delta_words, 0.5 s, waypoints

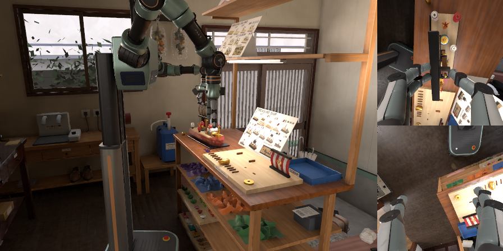R 95 230 1037, 0 100 0, 2 0 100, 126, tips 0 -75 146, 12 74 147, -12 74 147. L 116 294 1921, 0 100 0, 90 0 44, 33, tips 0 26 145, 12 -25 146, -12 -24 147. Base. Camera 593, 0 24 97, 100 1 0

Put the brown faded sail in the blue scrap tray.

R right 0 L left 1 up 137 near 4 tipnear 1 ccw 1 tipleft 1 close 15t500483495i500512497m500513496 B500500500
